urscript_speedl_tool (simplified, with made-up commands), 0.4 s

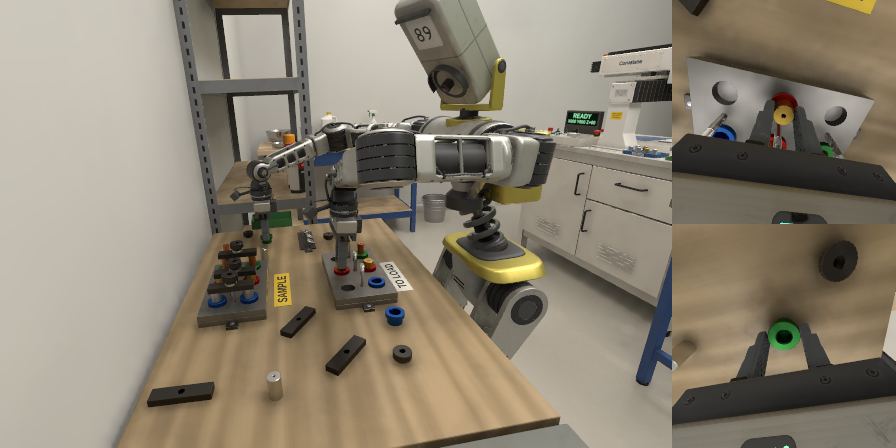R -245 410 1085, 0 100 0, -17 0 99, 40. L -4 381 802, -8 100 -1, -16 0 99, 25. Base. Camera 440, -1 33 94, 100 4 0

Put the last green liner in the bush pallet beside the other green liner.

right: speedl(in_tool([0.000, 0.000, 0.000, 0.02, 0.00, 0.02]), a=5)
right: rq_move(188)
left: speedl(in_tool([-0.001, 0.001, 0.014, 0.00, 0.00, 0.00]), a=5)
left: rq_move(167)
set_base([0.000, 0.000, 0.000])
